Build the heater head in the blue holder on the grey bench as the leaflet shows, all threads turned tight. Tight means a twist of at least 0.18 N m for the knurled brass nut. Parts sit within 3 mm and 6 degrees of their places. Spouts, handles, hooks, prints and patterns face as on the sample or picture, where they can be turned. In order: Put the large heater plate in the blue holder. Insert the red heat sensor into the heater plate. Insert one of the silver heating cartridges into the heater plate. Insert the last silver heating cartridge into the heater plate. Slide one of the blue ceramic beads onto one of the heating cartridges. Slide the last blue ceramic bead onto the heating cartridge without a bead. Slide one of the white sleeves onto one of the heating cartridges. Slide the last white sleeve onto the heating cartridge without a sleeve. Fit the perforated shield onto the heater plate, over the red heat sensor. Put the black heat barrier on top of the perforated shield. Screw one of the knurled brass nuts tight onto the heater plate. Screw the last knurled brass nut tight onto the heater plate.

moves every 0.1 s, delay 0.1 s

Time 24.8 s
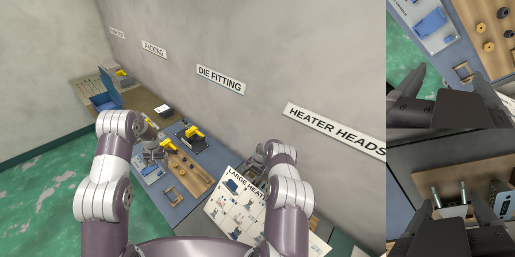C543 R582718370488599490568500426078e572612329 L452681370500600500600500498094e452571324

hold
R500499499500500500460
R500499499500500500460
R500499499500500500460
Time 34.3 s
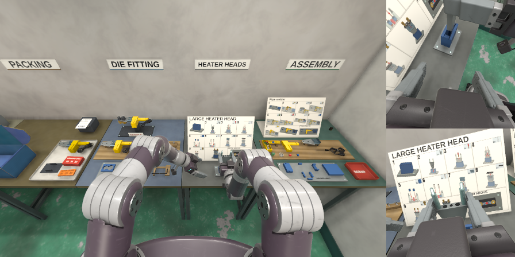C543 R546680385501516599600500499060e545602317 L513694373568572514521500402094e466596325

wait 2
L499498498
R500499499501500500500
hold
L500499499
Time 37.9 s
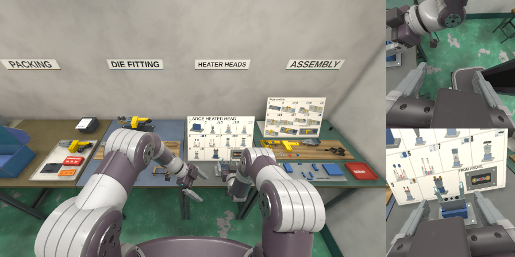C543 R549693379501546589600500498090e548595317 L511670329565572476464501407094e464570305

R501490497481500500500 L499491483499507500500
R501486497481500500500
R501483496481500499500 L500498498
R501479494482500499500
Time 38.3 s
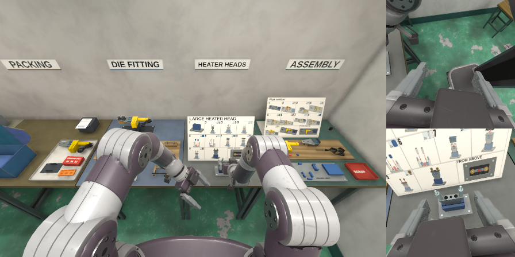C543 R549688379501569572600500498090e548580314 L510667323563572470456501410094e464568303

R501475493481499499500
R501472492481499499500
R502469491482500499500
R501467490482501500500
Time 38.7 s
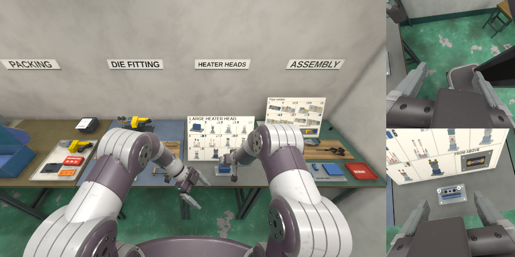C543 R549677375501587550600499500090e548566308 L510667323563572470456500410094e464568303

R501465490482501500497
R505467490484502501500
R511474491488506502495
R521483492494511502500
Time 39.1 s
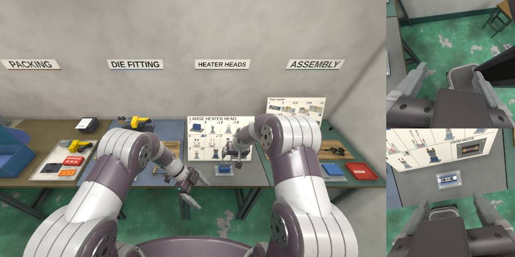C543 R551663371500596527600501497082e549559304 L510667323563572470456500410094e464568303

R532490493498516502493
R537493493500518502500
R537493493500519502494
R536493493500519502500
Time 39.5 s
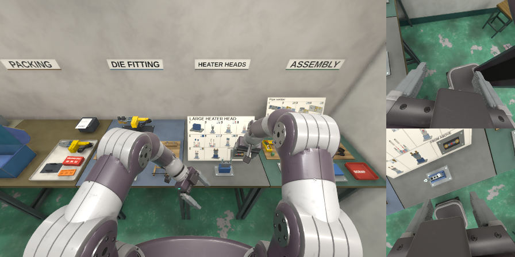C543 R564658368502597524596504473069e555557301 L510667323563572470456500410094e464568303

R536493493501518501494
R537493493501518501500
R536493492500518502494
R537493492500519502500
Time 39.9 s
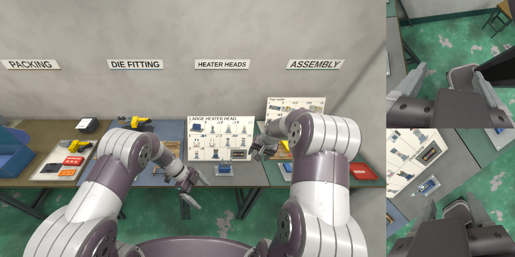C543 R581655365506597523585508448057e561556299 L510667323563572470456500410094e464568303

R537493493500519501494
R535493493500518501500
R536492492500518501493
R536492492500518501500
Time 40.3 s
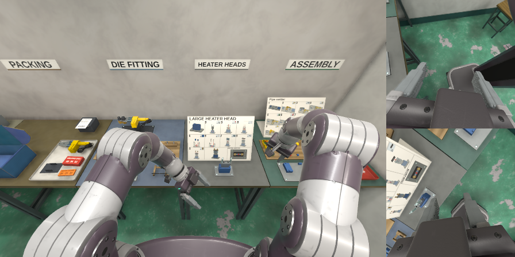C543 R597653362508597521566510426044e567556298 L510667323563572470456500410094e464568303

R536492492501518502496
R535493492501518502500
R535493492500518501500
R535493492500518501500
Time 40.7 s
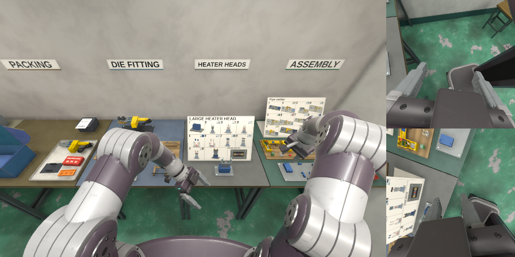C543 R613650358510598519543513411040e574558298 L510667323563572470456500410094e464568303

R535492492500519501500
R532493492500517501500
R528493493500515501500
R520495495500511501500
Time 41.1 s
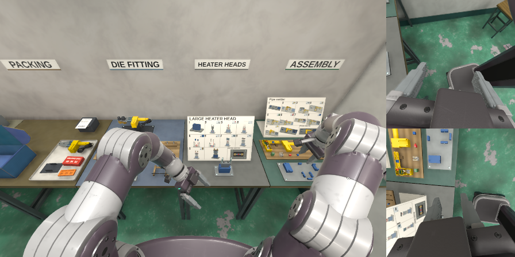C543 R628647355512598515517513402040e581561298 L510667323563572470456500410094e463568303

R512497496500506500500
R505497498
hold
hold
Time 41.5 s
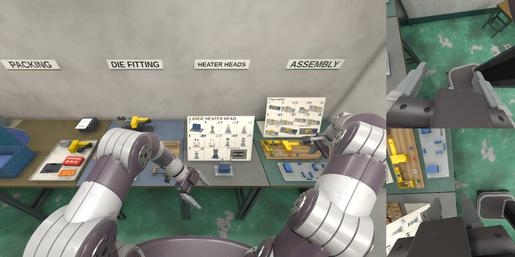C543 R633646354513598514509513401040e583562299 L510667323563572470456500410094e463568303

hold
R499499499500501500500
B501496505
B503490514
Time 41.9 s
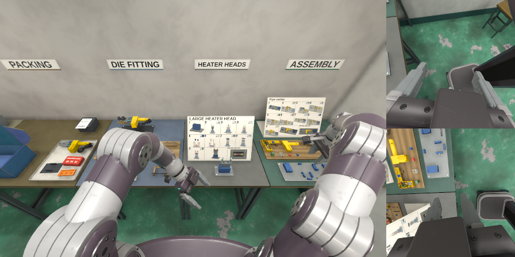C543 R633646354513598514508513401040e583562299 L510667323563572470456500410094e464568303

L500500499 B505483524
B506475533
B508469541
B511463550
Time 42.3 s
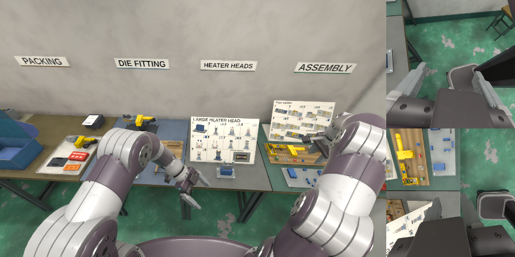C543 R634646354513598514508513401040e585562301 L511668323563572470456501410094e465568303

B513457558
B514453564
B515450568
B517447572
